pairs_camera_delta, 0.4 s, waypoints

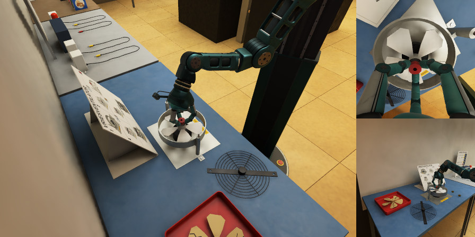R 14 5 847, 5 69 73, 61 -60 52, 23, tips 0 -21 152, 17 10 152, -17 10 152. Base. Camera 717, -4 -69 -72

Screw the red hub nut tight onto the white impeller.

position x=+0 y=+0 z=-1 rotation rx=+0.3 ry=+4.3 rz=+5.5 grip=+2 thumb thumb_x=+0 thumb_y=-2 thumb_z=+0 index index_x=+2 index_y=+1 index_z=+0 middle middle_x=-1 middle_y=+0 middle_z=+1 | base forward=+0 left=+0 turn_left=+0.0
